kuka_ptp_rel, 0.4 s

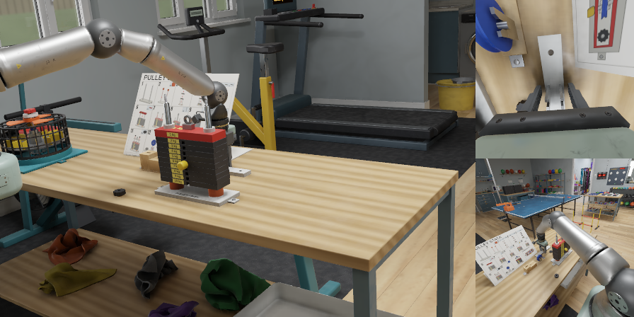R joints 21 73 -1 56 1 51 67, 674 -242 794, 0 0 -100, 100 2 0, 52. Torso joints 584. Base. Camera -536 -1310 1294, 74 61 -28, 61 -78 -9

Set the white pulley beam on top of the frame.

PTP_REL {A1 0.02, A2 0.11, A3 0.00, A4 -0.15, A5 -0.01, A6 0.05, A7 -0.01}
GRIP(12.4)
